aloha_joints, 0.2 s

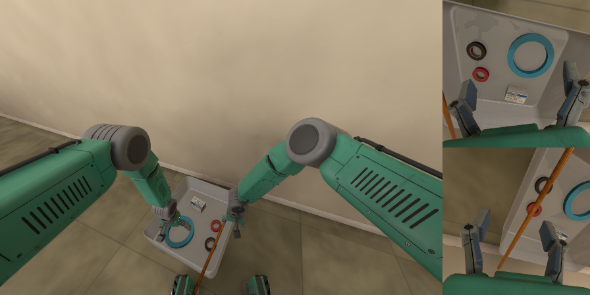R joints 88 -10 25 82 101 24 -80, 419 -57 295, 1 2 -100, 22 98 2, 76. L joints 87 -9 0 85 -5 -1 15, 418 222 251, 0 0 -100, 0 100 0, 116. Torso joints 5. Base. Head 0 40. Camera 128 0 1018, 76 0 -65, 0 -100 0
[1.516, -0.165, -0.007, 1.491, -0.089, -0.023, 0.255, 1.00, 1.531, -0.179, 0.432, 1.429, 1.757, 0.426, -1.398, 0.66, 0.005, 0.000, 0.000, 0.000, 0.000, 0.702]

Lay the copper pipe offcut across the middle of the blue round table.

[1.515, -0.165, -0.007, 1.490, -0.089, -0.024, 0.255, 1.00, 1.423, -0.203, 0.487, 1.242, 1.826, 0.492, -1.423, 0.31, 0.005, 0.000, 0.000, 0.000, 0.000, 0.702]
